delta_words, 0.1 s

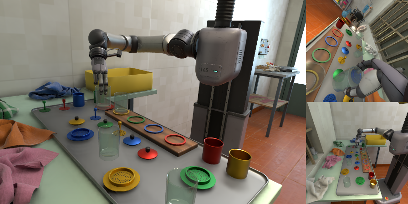R -173 192 732, 0 100 0, 26 0 -96, 50, tips 12 8 105, 20 71 105, 5 70 105, -8 35 48. Base. Camera 327, 2 30 95, 100 -6 0

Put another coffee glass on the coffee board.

R right 70 down 3 near 1 ccw 5 close 15t501518498i499491500m500491499r500500499 B500500500
